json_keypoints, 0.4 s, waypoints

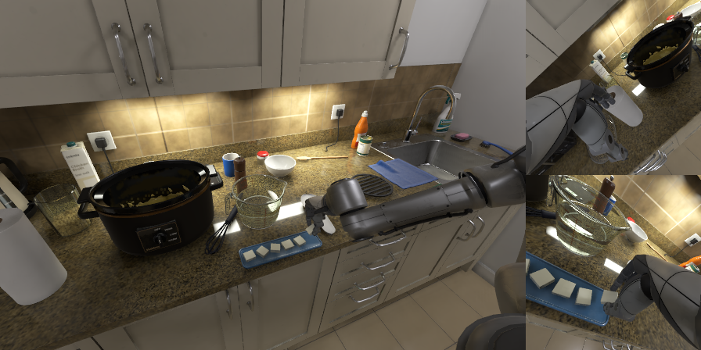R 570 -388 965, 0 0 -100, 98 -18 0, 12, tips 15 31 134, 17 72 135, 7 47 76, -11 44 68. L 551 400 1232, 0 0 -100, -98 19 0, 89, tips 10 1 134, 25 -103 135, 7 -104 135, -11 -104 131. Base. Camera 137 -34 1498, 78 -33 -53, -38 -92 0
{"right": {"points": [569.9, -387.5, 1085.3, 553.9, -384.7, 965.3, 585.7, -390.5, 965.3], "thumb": [15.3, 30.7, 134.2], "index": [16.7, 71.7, 134.8], "middle": [6.8, 46.5, 75.6], "ring": [-10.8, 43.6, 68.0]}, "left": {"points": [551.3, 400.2, 1351.7, 498.0, 410.6, 1231.7, 604.8, 389.8, 1231.7], "thumb": [10.1, 1.4, 133.6], "index": [25.1, -103.4, 135.0], "middle": [6.7, -103.8, 135.1], "ring": [-11.2, -104.3, 131.4]}, "base": [0.0, 0.0, 0.000]}

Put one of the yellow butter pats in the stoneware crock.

{"right": {"points": [615.7, -305.1, 1192.0, 599.3, -302.9, 1072.2, 629.8, -307.8, 1071.9], "thumb": [15.2, 31.8, 134.0], "index": [16.6, 71.0, 134.9], "middle": [6.7, 46.7, 76.0], "ring": [-10.8, 43.6, 67.9]}, "left": {"points": [551.6, 400.1, 1351.7, 498.4, 410.5, 1231.7, 605.0, 389.7, 1231.8], "thumb": [10.0, 1.3, 133.6], "index": [24.8, -103.4, 135.3], "middle": [6.6, -104.1, 134.9], "ring": [-11.2, -103.8, 131.3]}, "base": [0.1, -0.1, 0.000]}
